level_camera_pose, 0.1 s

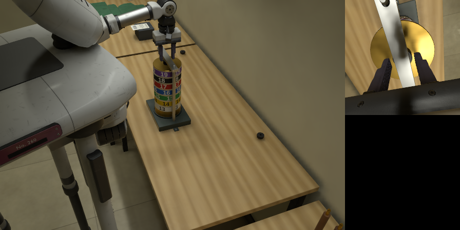R -22 712 1229, 0 100 -1, -94 0 -33, 42. Base. Camera 1034, 0 65 76, 100 0 0
R494678557500600499406500467042 B500500500

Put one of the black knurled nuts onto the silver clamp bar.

R495674557500600499406500466042
